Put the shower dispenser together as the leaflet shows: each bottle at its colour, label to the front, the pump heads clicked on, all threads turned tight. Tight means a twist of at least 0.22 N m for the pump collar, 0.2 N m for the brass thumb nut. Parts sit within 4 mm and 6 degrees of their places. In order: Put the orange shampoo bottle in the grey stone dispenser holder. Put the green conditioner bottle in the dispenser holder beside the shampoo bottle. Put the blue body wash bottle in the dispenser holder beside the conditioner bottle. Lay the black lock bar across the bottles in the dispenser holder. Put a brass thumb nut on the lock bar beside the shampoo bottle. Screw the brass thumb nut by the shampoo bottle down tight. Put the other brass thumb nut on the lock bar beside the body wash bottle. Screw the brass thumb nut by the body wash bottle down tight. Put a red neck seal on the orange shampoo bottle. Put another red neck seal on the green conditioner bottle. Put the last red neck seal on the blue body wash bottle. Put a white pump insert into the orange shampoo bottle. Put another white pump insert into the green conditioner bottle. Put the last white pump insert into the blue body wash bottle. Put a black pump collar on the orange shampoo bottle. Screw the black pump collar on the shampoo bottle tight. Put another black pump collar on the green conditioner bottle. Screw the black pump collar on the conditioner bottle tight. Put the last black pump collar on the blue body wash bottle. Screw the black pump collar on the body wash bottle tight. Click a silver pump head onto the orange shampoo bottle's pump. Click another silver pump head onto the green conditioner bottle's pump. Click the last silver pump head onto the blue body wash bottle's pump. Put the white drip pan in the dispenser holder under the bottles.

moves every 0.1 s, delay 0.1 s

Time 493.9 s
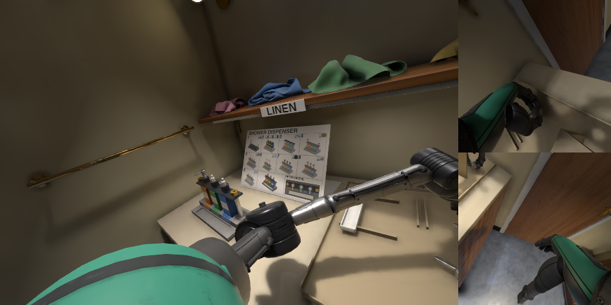C516 R592587208500600500592500540096t515488623i521606624m504606625r487607622l472604602e554583127 L611604328500600500403500474017t515469624i524437625m506437625r490460560l479460555e504571331 E567509

hold
Lt501482494m500509497r500499498l500499498
L499493501500499500500
L496482502500498500500
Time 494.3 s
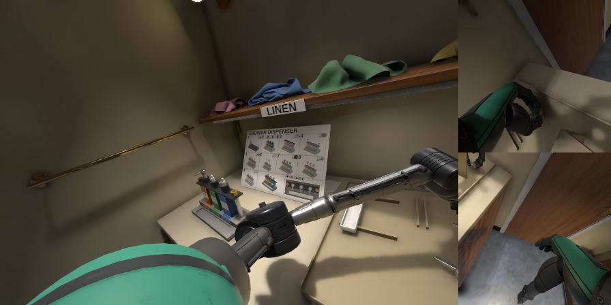C516 R592587208500600500592500540096t515488623i521606624m504606625r487607622l472604602e554583127 L611604328500600500403500474017t515469624i523437625m506437625r490460558l479460553e504571331 E567509

L486472508500495500500i499508497r499499499l500499498
L471469516500490500500
L456471525500486500500t501481493i499509497m499510495r500499499
L447477530500482501500t501478492i498510497m499512495r500499499e458489523
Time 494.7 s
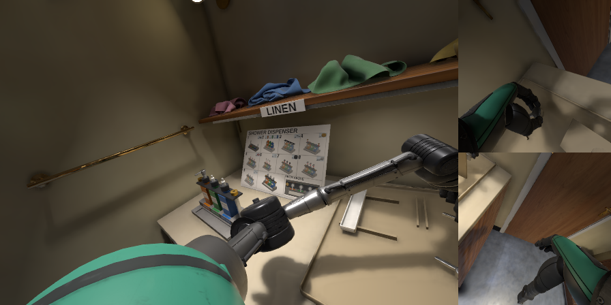C516 R592587208500600500592500540096t515488623i521606624m504606625r487607622l472604602e554583127 L603594333500600500407501464017t515469624i524437625m507437625r490459557l478458551e496568336 E567509

L443481532500479501500t502475490i498511496m499513494r500498499
L442483532499477501500t502474490i498512496
L441482532499476501500
L441482532499474501500t502475490m500513494
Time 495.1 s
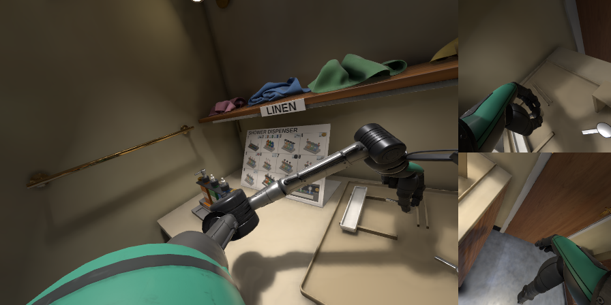C516 R592587208500600500592500540096t515488623i521606624m504606625r487607622l472604602e554583127 L580585346501600500421501439016t515469624i524437625m506437625r490457556l478458551e477562343 E567509

L441482532500473501500
L442482532500472502500
L442482532499471502500
L442482532499470501500
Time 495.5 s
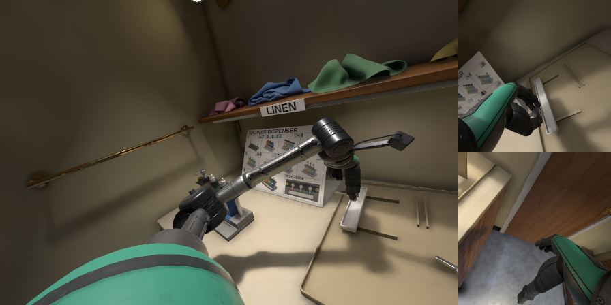C516 R592587208500600500592500540096t515488623i521606624m504606625r487607622l472604602e554583127 L557578359500600500449501414016t515468624i524437625m506437625r490457556l478458551e461555346 E567509

L442481532500469501500
L442480532500469501500
L442481531499469501500
L442481532499470501500
